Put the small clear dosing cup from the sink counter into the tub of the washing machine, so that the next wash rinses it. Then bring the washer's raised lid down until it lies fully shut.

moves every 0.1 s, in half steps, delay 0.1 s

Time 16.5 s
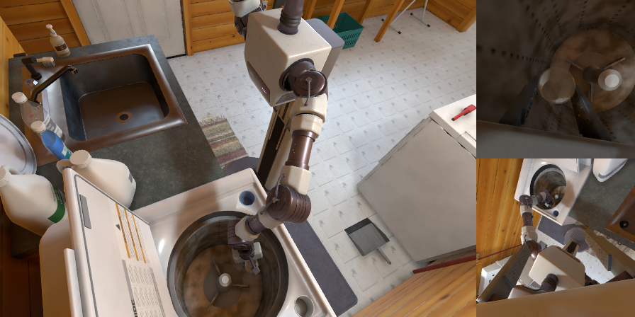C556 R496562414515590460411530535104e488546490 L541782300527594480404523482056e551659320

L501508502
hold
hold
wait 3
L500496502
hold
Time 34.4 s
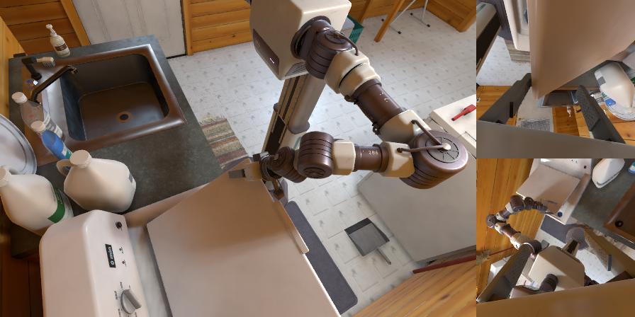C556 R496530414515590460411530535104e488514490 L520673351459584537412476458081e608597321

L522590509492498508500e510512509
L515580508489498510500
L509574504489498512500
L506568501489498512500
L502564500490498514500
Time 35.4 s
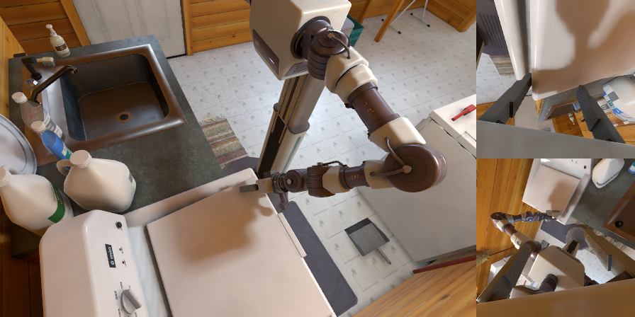C556 R496530414515590460411530535104e488514490 L530710355446580526418458461081e604603319

L526504512
L527494515
L531490516
L523482514e522486509
Re501498496 L513472507e520478509
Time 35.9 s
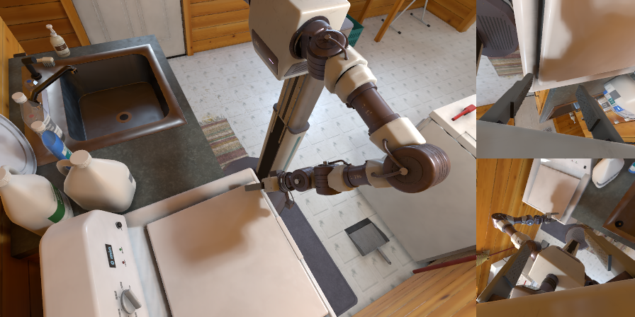C556 R496530414515590460411530535104e488514490 L535711358444579525419455461080e606602320

L498464501
L489464495
L466472486
L452490478
L444508476
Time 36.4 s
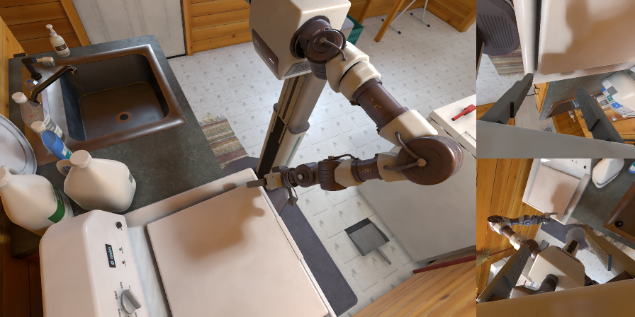C556 R496530414515591460411530535104e488514490 L535704357444579525419456461080e610598322

L450520478
L466532486
L485536494
L500538502
L501532504
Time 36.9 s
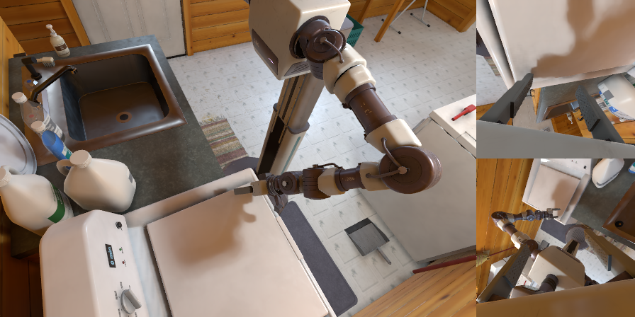C556 R496530413515590460411530535104e488514490 L525709352445579525419456461080e602604319

L501534502
L501536502
L501530502
R498500500
hold
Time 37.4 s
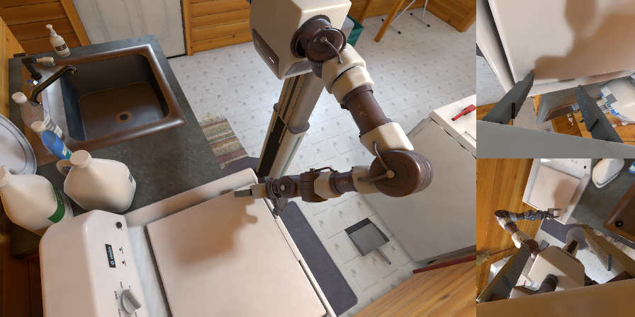C556 R496530414515590460411530535104e488514490 L525714352445579525419456461077e599607318

hold
hold
L500502502495500503527
L498482501
L496458501497498505500
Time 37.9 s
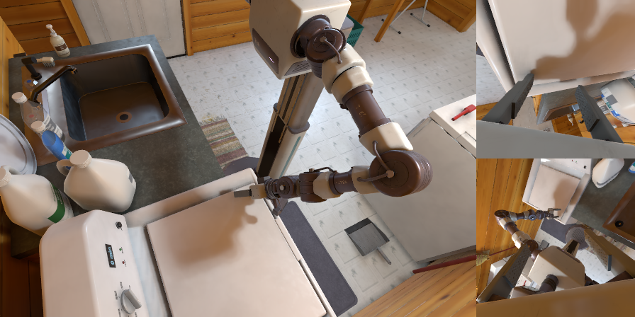C556 R496530414515590460411530535104e488514489 L525714352445580526419457461078e599607318

L493434503500498510500
L482412498500498516500
L476406496502498519500
L467410492503498521500
L463418489503498521500
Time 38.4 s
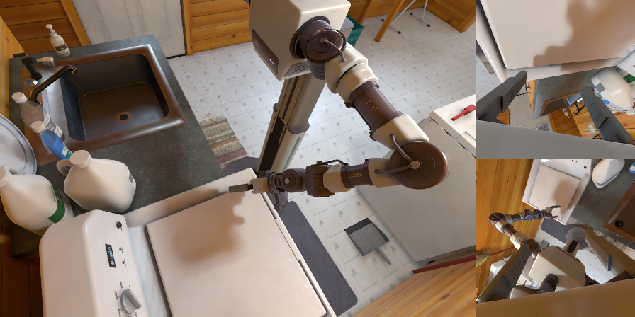C556 R496530414515590460411530535104e488514490 L521699351439575524423450460104e607599321

L464432487504498519500
L472448489502498517500
L485470494502498511500
hold
L501496504
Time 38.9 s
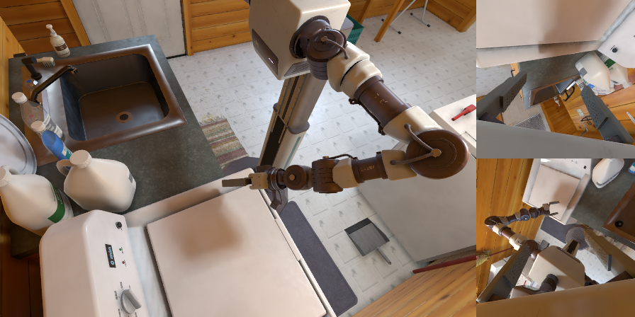C556 R496530413515590460411530535104e488514490 L514685348429566525431441458104e612595323

hold
hold
hold
hold
L500500502
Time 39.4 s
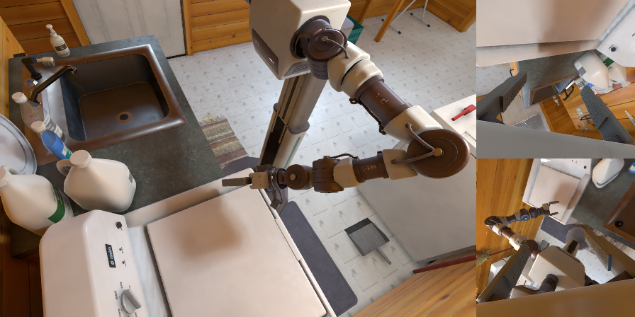C556 R496530414515590460411530535104e488514490 L514684348428565525432441457104e612595323

L500500502
L499500504
hold
hold
hold
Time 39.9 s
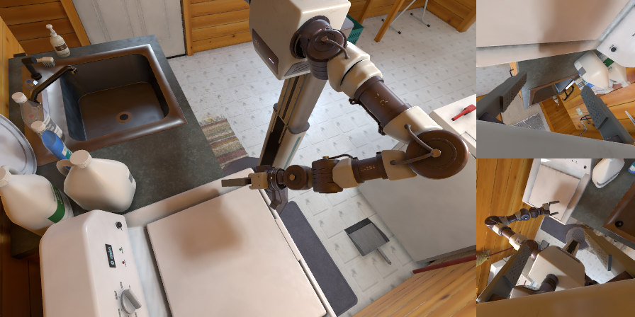C556 R496530414515590460411530535104e488514490 L514684348428565525432441457104e612595323

hold
hold
hold
hold
hold
